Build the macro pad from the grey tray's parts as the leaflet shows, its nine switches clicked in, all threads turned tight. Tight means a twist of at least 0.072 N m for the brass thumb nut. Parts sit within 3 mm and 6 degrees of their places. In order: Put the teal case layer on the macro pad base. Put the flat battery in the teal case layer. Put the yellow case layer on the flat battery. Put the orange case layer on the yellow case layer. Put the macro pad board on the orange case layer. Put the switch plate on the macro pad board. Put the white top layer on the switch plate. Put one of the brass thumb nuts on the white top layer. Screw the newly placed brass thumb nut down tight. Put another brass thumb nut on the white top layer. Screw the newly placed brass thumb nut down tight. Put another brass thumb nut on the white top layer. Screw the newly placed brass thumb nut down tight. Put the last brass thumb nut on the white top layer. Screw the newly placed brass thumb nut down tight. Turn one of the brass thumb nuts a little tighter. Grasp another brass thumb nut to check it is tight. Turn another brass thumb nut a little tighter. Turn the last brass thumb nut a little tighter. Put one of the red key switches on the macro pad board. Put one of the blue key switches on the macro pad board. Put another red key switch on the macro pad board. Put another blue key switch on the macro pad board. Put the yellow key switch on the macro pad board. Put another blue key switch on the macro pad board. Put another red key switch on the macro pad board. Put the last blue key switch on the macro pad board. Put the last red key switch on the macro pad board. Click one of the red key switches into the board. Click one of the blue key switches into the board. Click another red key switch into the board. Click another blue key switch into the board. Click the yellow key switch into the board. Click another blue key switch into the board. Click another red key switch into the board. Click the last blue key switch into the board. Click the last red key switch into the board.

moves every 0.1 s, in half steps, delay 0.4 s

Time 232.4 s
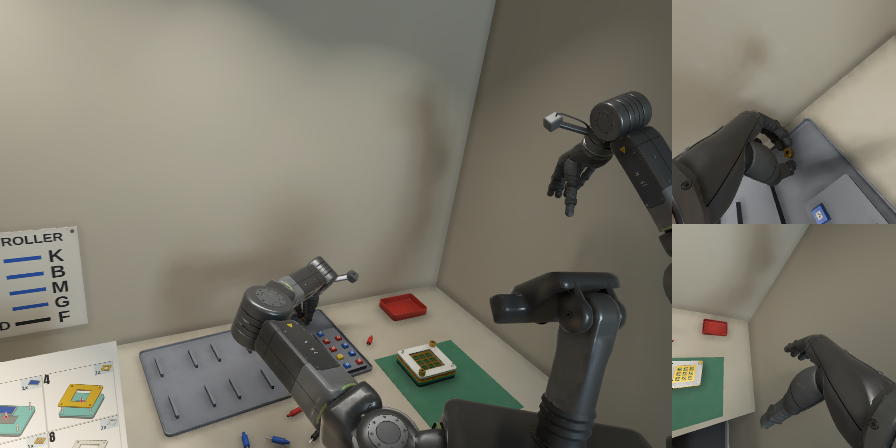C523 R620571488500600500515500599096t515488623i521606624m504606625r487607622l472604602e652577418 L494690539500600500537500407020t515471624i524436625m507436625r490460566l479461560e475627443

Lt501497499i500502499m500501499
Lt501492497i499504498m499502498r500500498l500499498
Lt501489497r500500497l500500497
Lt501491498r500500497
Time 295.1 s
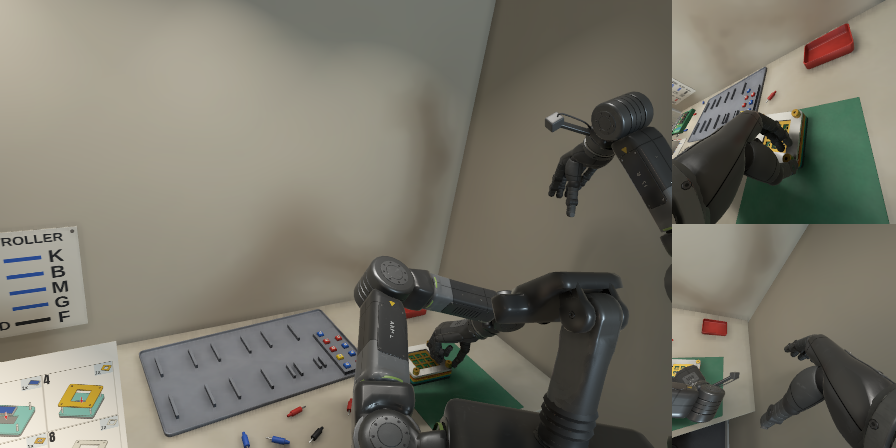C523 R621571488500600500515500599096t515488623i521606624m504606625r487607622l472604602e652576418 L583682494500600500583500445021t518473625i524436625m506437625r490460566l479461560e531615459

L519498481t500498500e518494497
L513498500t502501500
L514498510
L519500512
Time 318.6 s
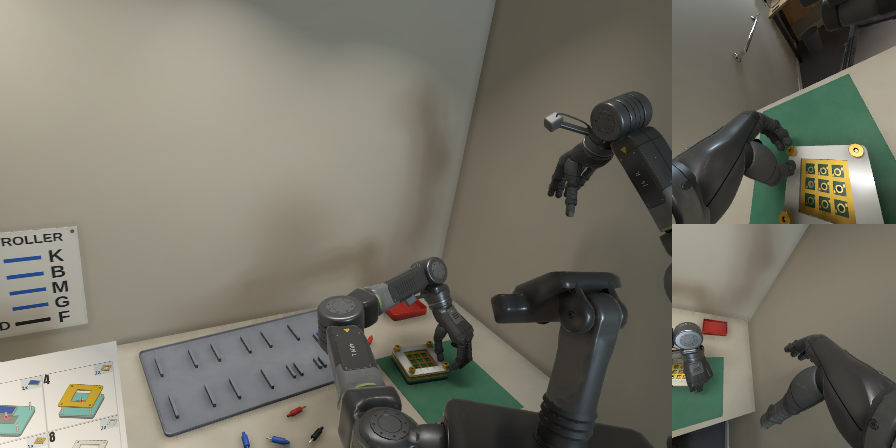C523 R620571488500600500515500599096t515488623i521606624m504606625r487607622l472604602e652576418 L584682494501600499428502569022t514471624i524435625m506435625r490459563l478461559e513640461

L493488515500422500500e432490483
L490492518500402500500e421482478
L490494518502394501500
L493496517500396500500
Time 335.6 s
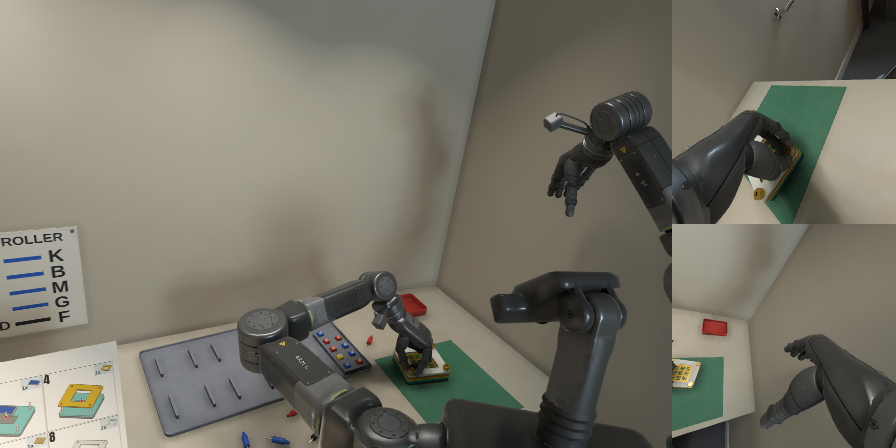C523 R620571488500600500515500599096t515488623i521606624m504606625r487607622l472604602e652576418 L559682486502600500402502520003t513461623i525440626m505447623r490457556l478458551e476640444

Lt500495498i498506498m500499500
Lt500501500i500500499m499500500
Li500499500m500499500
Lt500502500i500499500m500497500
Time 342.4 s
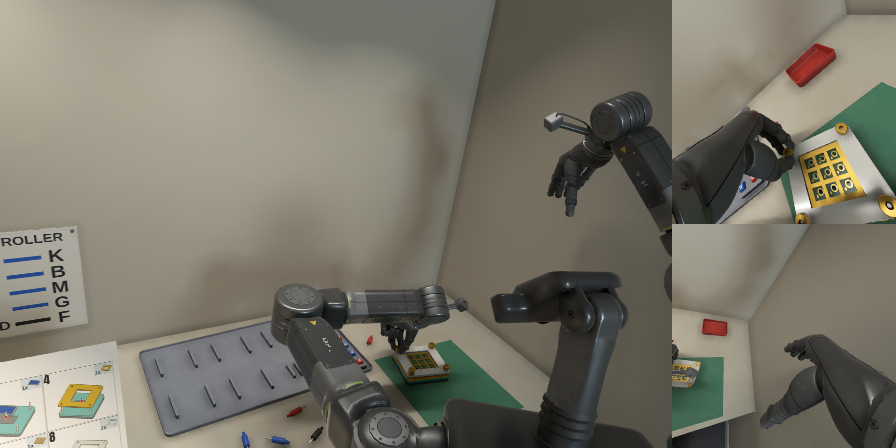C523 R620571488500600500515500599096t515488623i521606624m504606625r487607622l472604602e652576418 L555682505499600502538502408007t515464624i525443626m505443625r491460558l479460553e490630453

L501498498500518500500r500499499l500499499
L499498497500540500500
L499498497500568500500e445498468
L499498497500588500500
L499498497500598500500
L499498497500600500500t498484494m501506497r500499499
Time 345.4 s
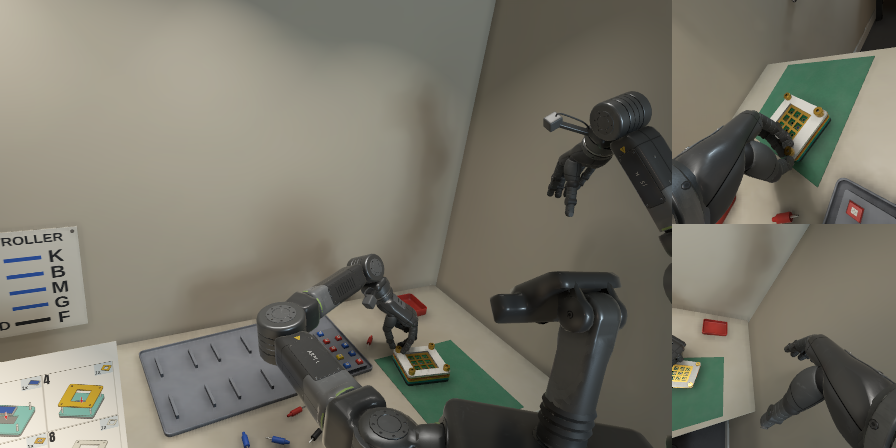C523 R620571488500600500515500599096t515488623i521606624m504606625r487607622l472604602e652576418 L554682505502600500401502512008t514465624i525438627m505447624r490457556l478459551e484640450

L501496498i500503500m500502500
L501492498r500500502l500500502
L501488498
L503484499r500500502
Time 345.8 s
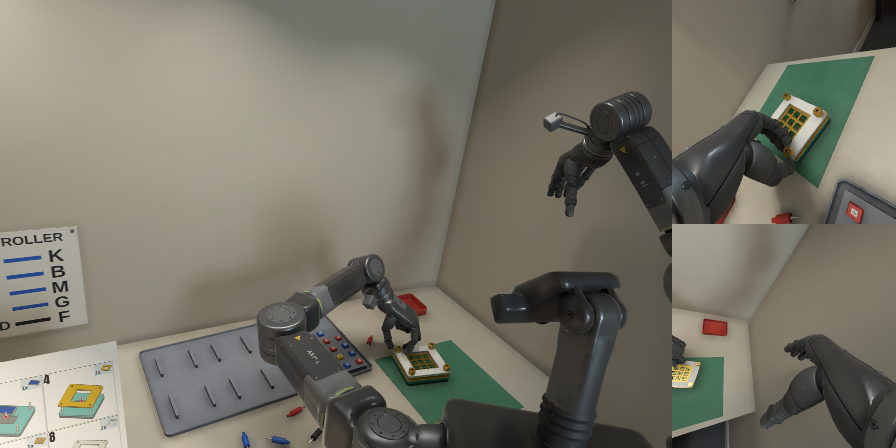C523 R620571488500600500515500599096t515488623i521606624m504606625r487607622l472604602e652576418 L554682505502600500401502513024t514471624i524432625m506432625r490459560l478460554e484640450

L505480497500494500500r500500502l501500501
L511478493500484500500
L521480488499462502500e479480487
L534484479499438502500l500501501e470474480
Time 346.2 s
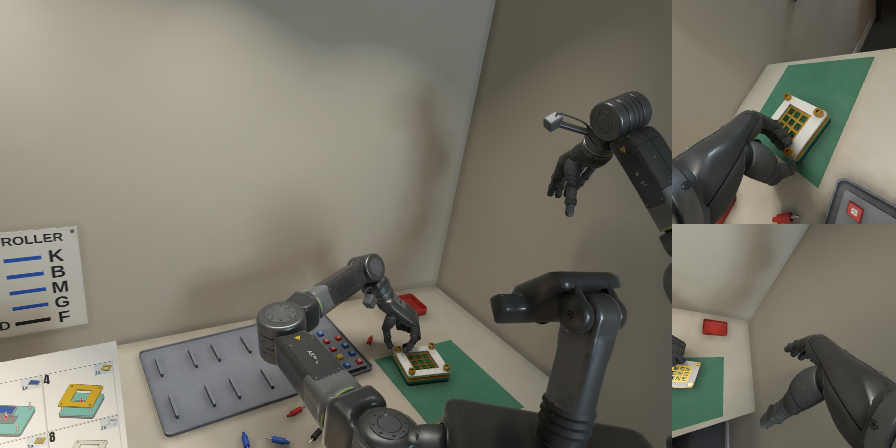C523 R620571488500600500515500599096t515488623i521606624m504606625r487607622l472604602e652576418 L554682505502600500401502513023t515472625i524435625m506434625r490459564l478460558e484639450

L541488475502424501500e469462478
L544492474502422501500e480460483
L543496476500424500500e492462491
L543498476501422498500e511464504
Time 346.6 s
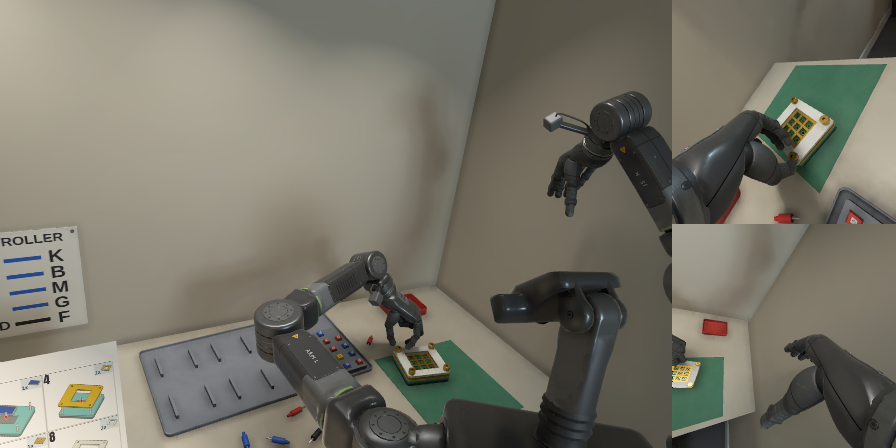C523 R620571488500600500515500599096t515488623i521606624m504606625r487607622l472604602e652576418 L556678504501600500400501501022t515472625i524435625m506434625r490459565l479460559e482637449

L543498476501422498500e521484513
L544498474500418500500e537518528
L548498473498410499500e564526543
L552498474500402500500
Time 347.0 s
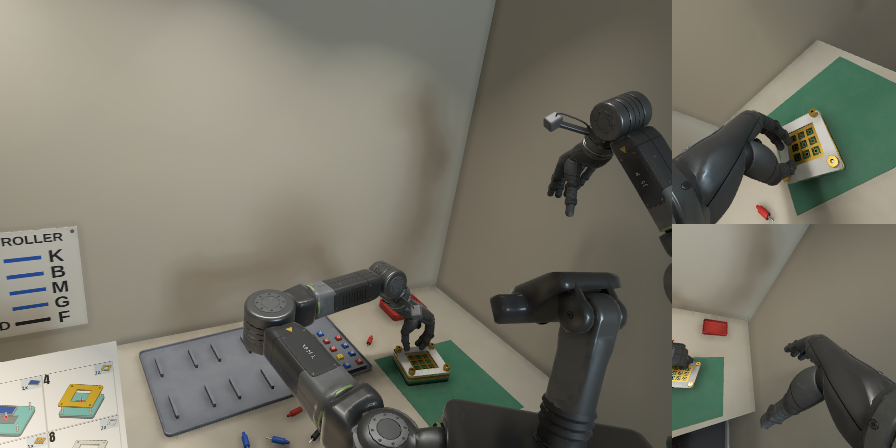C523 R620571488500600500515500599096t515488623i521606624m504606625r487607622l472604602e652576418 L564677500500600501413500451022t515472625i524435625m506434625r490459566l479461560e478629446

L554496475500402500500
L548498475502414501500e608482542
L533502481500438500500e586480527
L518502489500460500500
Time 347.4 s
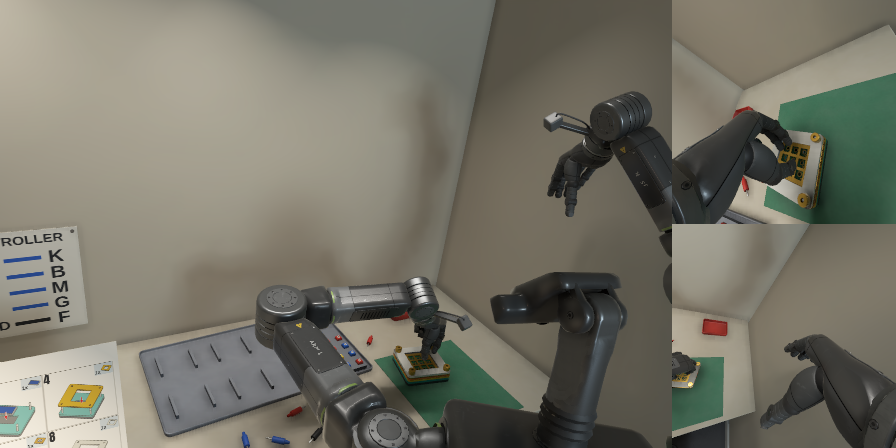C523 R620571488500600500515500599096t515488623i521606624m504606625r487607622l472604602e652577418 L572678495500600500451500413022t515472625i524435625m506434625r490459566l479461560e485630450

L506502494
L501500496500494500500
L501498498
hold
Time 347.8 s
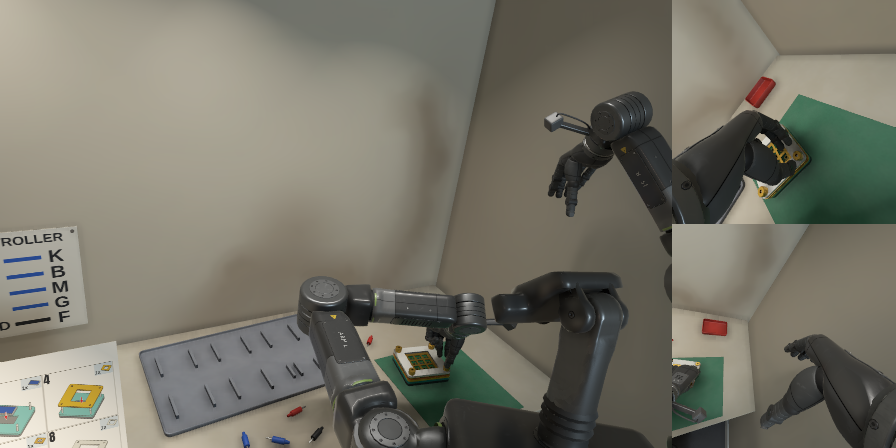C523 R621571488500600500515500599096t515488623i521606624m504606625r487607622l472604602e652576418 L582677491500600500506500400022t515472625i524435625m506434625r490459566l479461560e504627458

hold
hold
hold
hold
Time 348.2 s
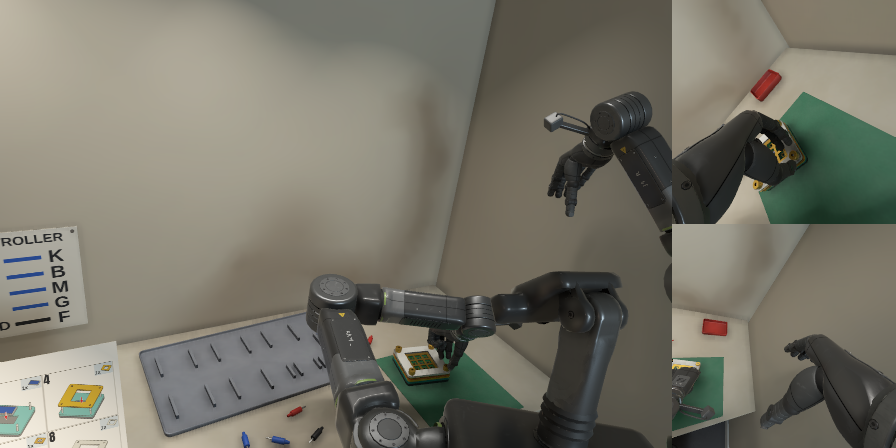C523 R620571488500600500515500599096t515488623i521606624m504606625r487607622l472604602e652576418 L582678490500600500515500401022t515472625i524435625m506434625r490459566l479461560e507627459

L501502498
L501508496502500501500
L499514496
L499518496502500501500
L499516497
L501510498
hold
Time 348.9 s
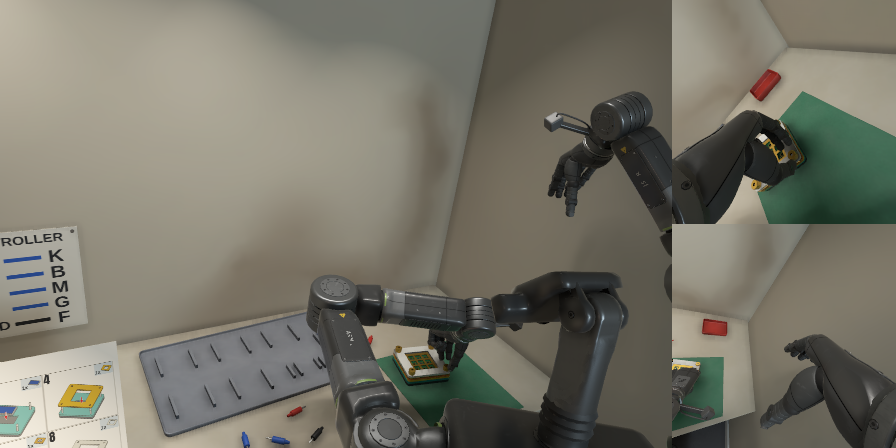C523 R620571488500600500515500599096t515488623i521606624m504606625r487607622l472604602e652576418 L583679490500600501515501401022t515472625i524435625m506434625r490459566l479461560e507627459

hold
hold
Lt500495500i500505500m500505500
hold
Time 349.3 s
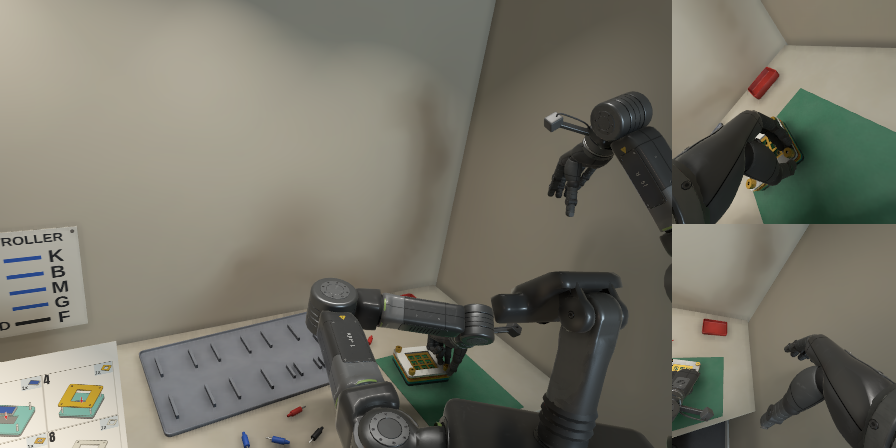C523 R620571488500600500515500599096t515488623i521606624m504606625r487607622l472604602e652576418 L582682490500600501515501401022t515472625i524435625m506434625r490459566l479461560e507629459

Lt500495500i500506500m500505500
Lt500495500i500506500m500505500
Lt500495500i500501500m500505500
Lt500495498i499503499m500501499l500500499
Lt501491497i499505498m500502498r500500497l501500497
Lt501488495i498507497m500504497
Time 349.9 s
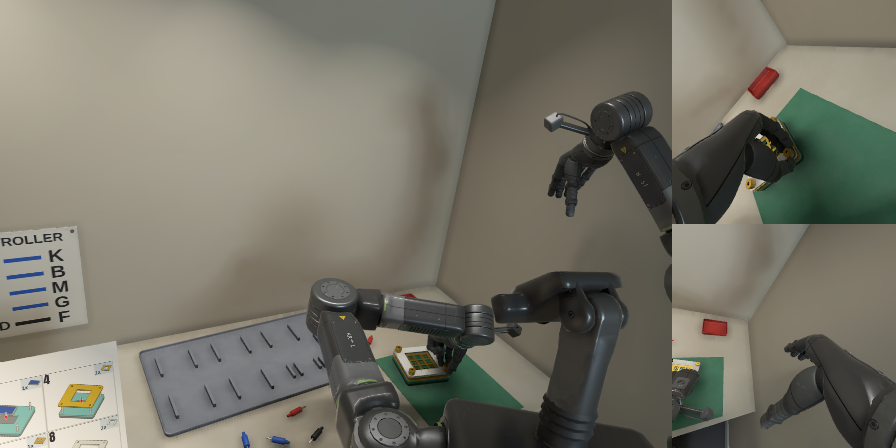C523 R620571488500600500515500599096t515488623i521606624m504606625r487607622l472604602e652576418 L583682490500600501515501401013t515467625i524439626m506439625r490459566l479461560e507629459

Lr500500497l501499497
Lt502487496i498508498m500506498r500500497l501499497
Lt502488496i499508498
Lr500500497l500500498
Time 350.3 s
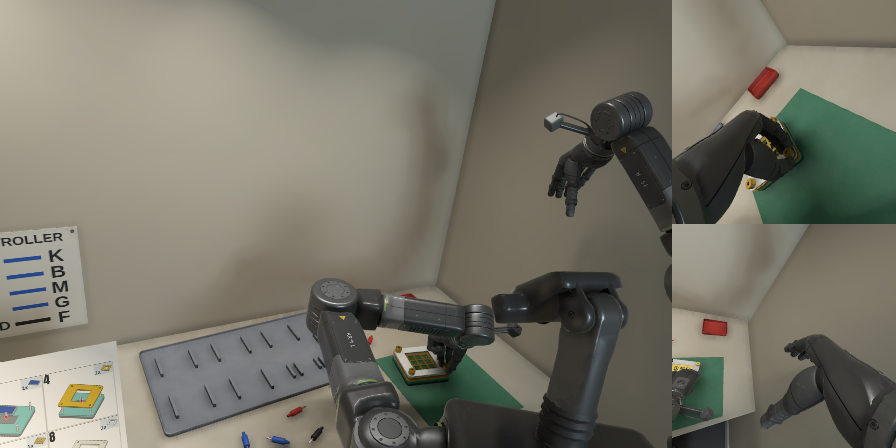C523 R621571488500600500515500599096t515488623i521606624m504606625r487607622l472604602e652576418 L583682490500600501515501401009t515465624i524441626m506441625r490459564l479461558e507629459

Lr500500497l500500498
hold
Lr500499498l500499498
hold
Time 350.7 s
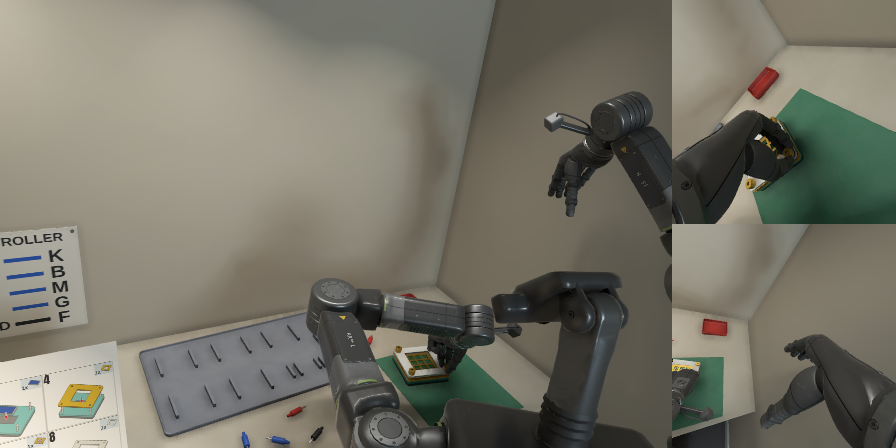C523 R621571488500600500515500599096t515488623i521606624m504606625r487607622l472604602e652576418 L583682490500600501515501401008t515464624i524441626m506442625r490460561l479460555e507629459

L499496497
Lr499499499l500499499
hold
hold
Lr500499499
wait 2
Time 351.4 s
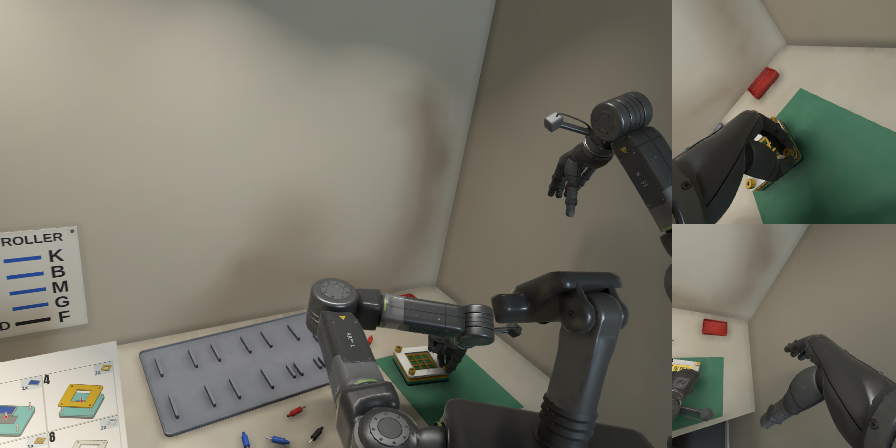C523 R621571488500600500515500599096t515488623i521606624m504606625r487607622l472604602e652576418 L582682490500600501515501401008t515464624i524441626m507442625r490458557l479459551e507629459

L499496497502518501500
L499498497500540500500
L498498499500568500500e439502481
L498498499500588500500t501487496i498508497
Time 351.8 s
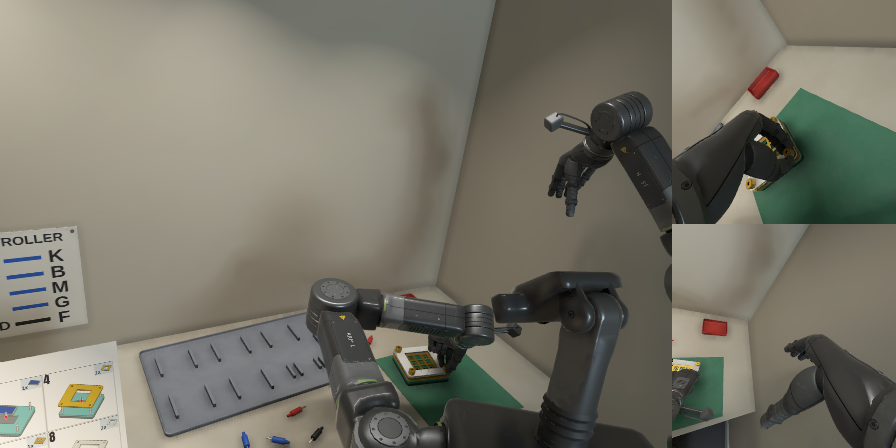C523 R621571488500600500515500599096t515488623i521606624m504606625r487607622l472604602e652576418 L582682490500600501515501401008t515464624i524441626m507442625r490457556l478459551e507629459

L497498497500600500500t499487496
L499498497500602500500t497485495i498510496
L499498497498598499500t496484494i498513495m500504498e455500478
L501496498498592499500t494484494
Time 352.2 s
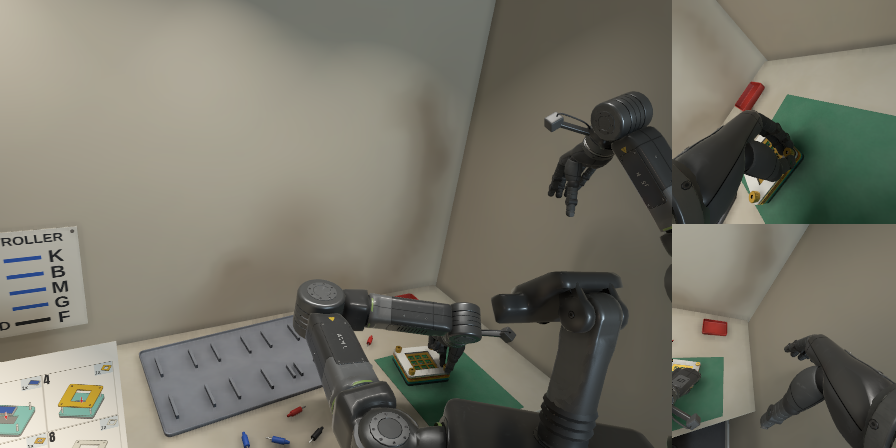C523 R620571488500600500515500599096t515488623i521606624m504606625r487607622l472604602e652576418 L582682490500600501482501402007t518464624i524441626m506444624r490457556l478459551e501630458

L501496498501588498500t493485494i497515495
L503496499501588498500i497516494
L503496499500588500500e523552513
L503496497500596500500t494485494i497517494m500499500
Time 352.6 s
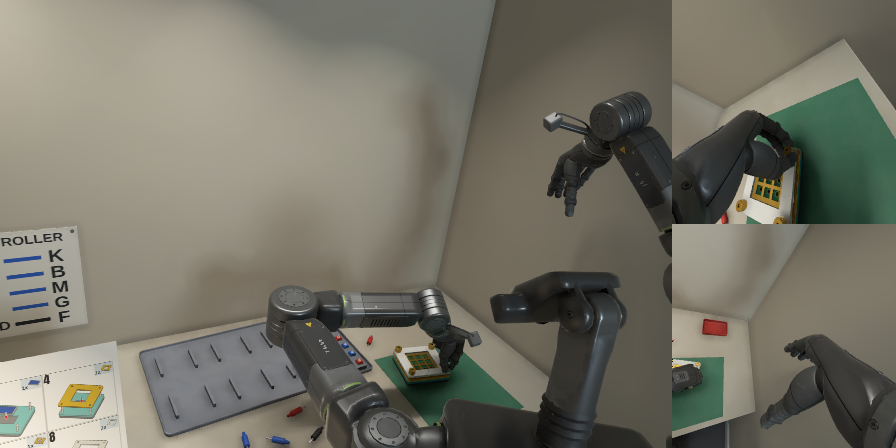C523 R620571488500600500515500599096t515488623i521606624m504606625r487607622l472604602e652576418 L582682490500600501425501434005t521462624i525439626m506446624r490457556l478459551e488631452

L503496497500596500500
L503496497501580498500
L501496496501556498500
L501496496502530501500t492485494m500499501
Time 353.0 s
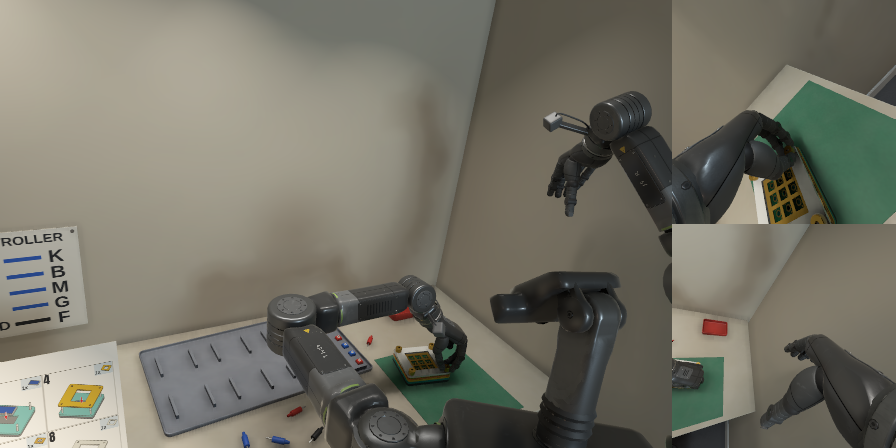C523 R620571488500600500515500599096t515488623i521606624m504606625r487607622l472604602e652576418 L581682491501600500401501487003t520461623i526439626m506448623r490457556l478459551e488636453

Lt497486494i496518493
hold
Lt500485495i496518493
Lt500487495i496516494
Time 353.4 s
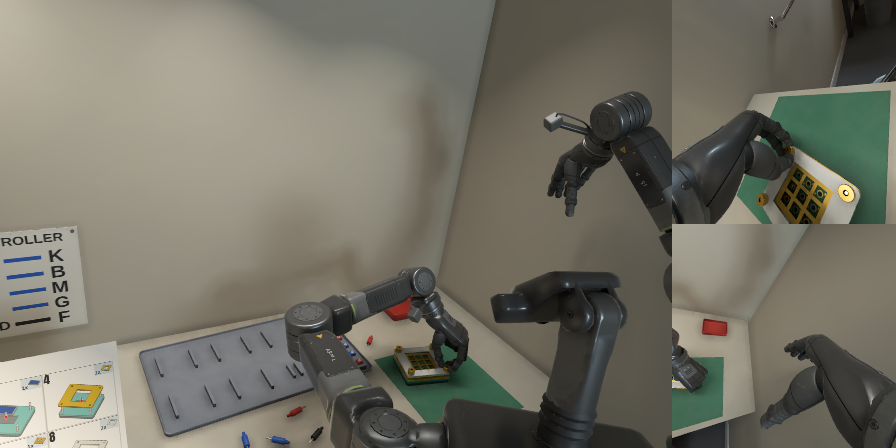C523 R620571488500600500515500599096t515488623i521606624m504606625r487607622l472604602e652576418 L582682491502600499406502534003t515461623i525438626m506448623r490457556l478459551e497642457

Lt500494498i498507498m500499500
Lt500500499i500499500
Lt500501500
Lt500501500i500499500m500498501
Lt500502500i500499499m500497500
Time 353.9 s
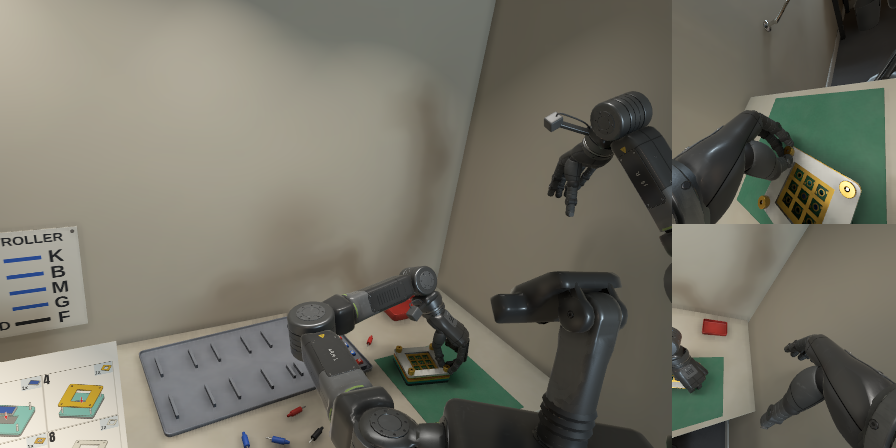C523 R620571488500600500515500599096t515488623i521606624m504606625r487607622l472604602e652576418 L582682491501600500407501537003t513461623i525439626m505448623r490457556l478459551e499642457

Lt500504500i500497499m500495500
Lt501507500i499496499m501488501r500500503l500500503
Lt501506501i499498500m501486503r500501504l500501503
Lt501504501i499500500m501487503r500502507l501502506
Lt501502501i500502500m501495501
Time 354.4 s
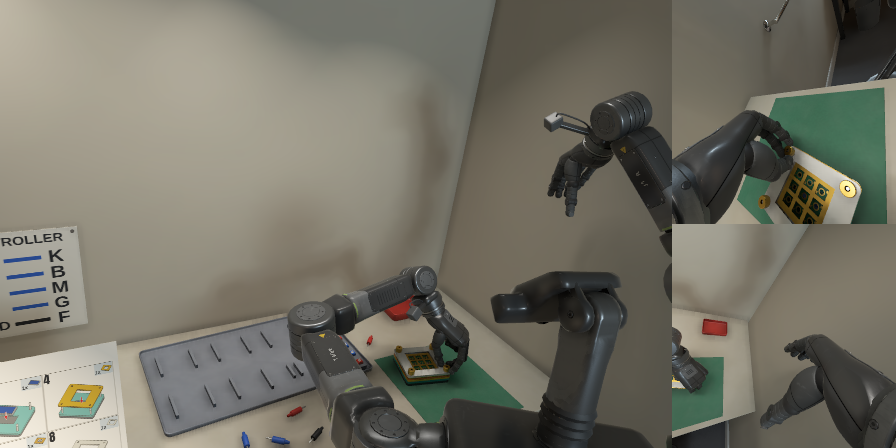C523 R620571488500600500515500599096t515488623i521606624m504606625r487607622l472604602e652576418 L582682491501600500407501537007t513463623i525436626m505447623r490457556l478459551e499642457

L500496500m500501500r500499503l500500503
L500490500i500501500m500503500r500500502l500500502
L501478498t500501500m500503500r500500502l500500502
L501468498
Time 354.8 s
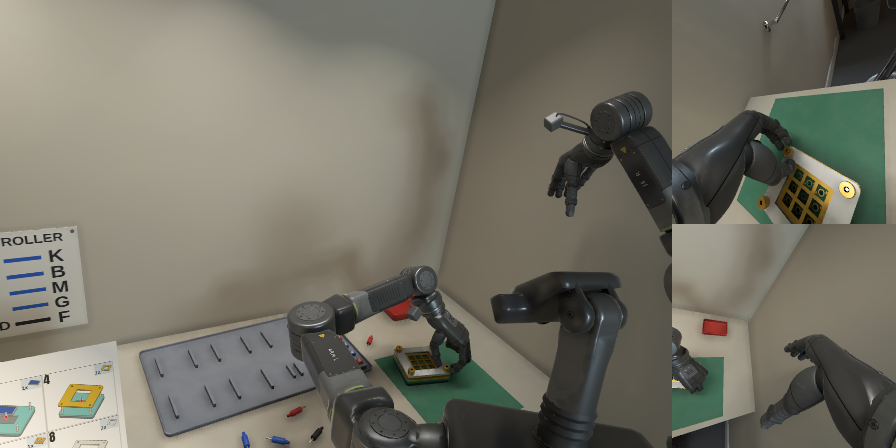C523 R620571488500600500515500599096t515488623i521606624m504606625r487607622l472604602e652576418 L582682490501600500407501537023t514470624i524433626m506433625r490459561l478460555e499642457

L501464498r500501501
L501468498
L501478498
hold
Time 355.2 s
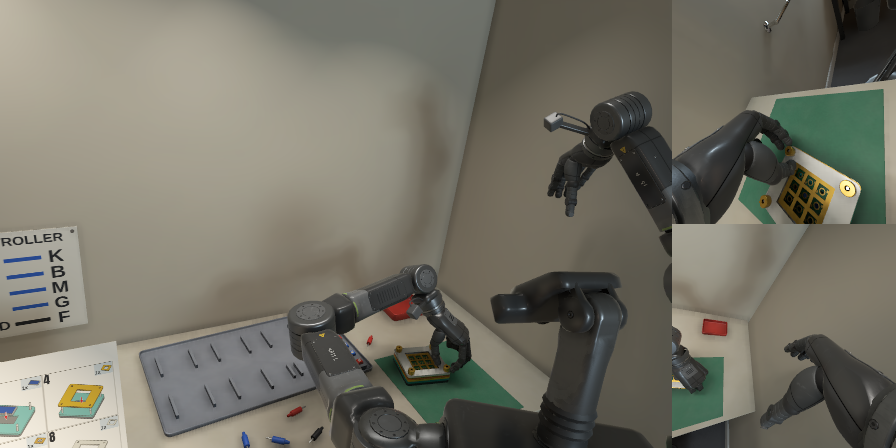C523 R620571488500600500515500599096t515488623i521606624m504606625r487607622l472604602e652576418 L582681491501600500407501537022t515471624i524435626m506434625r490459565l479460559e499641457

hold
hold
Li500499500
Lt500506501i499492502m499505497
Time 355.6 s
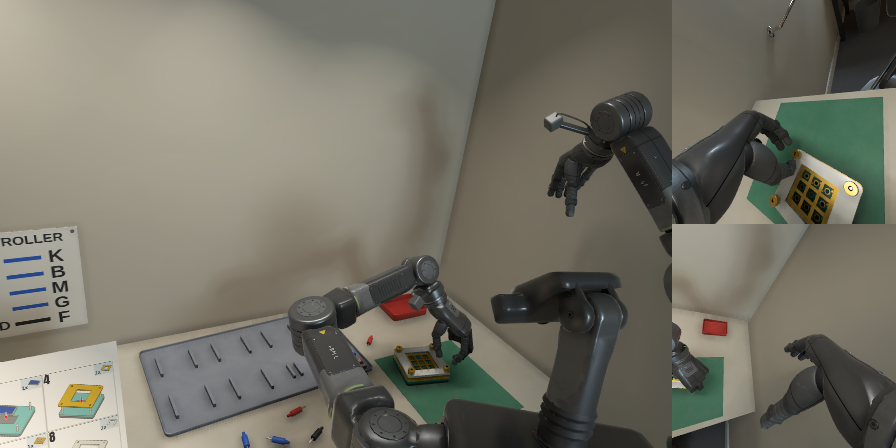C523 R620571488500600500515500599096t515488623i521606624m504606625r487607622l472604602e652576418 L582675491501600500407501537022t515472624i524435626m507435625r490460566l479460559e499639457

Lt500519502i497478502m498518482
Lt500532501i496468500m499522464
Lt500533497i493470496m501514458
Li494482496m501503473
Li496493497m501501488
Lm501500495
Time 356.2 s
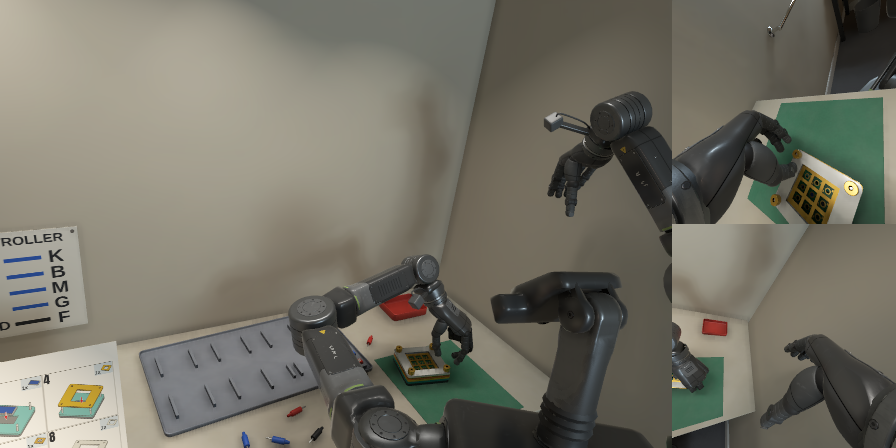C523 R620571488500600500515500599096t515488623i521606624m504606625r487607622l472604602e652576418 L582675491501600500407501537030t515479626i523425628m505443619r490460566l479460559e499639457

Lm500500496
L499498497t500493501i499502500m500499497
L487498500500492500500t500487501i499507500
L470498503500484500500t501486500i500510500
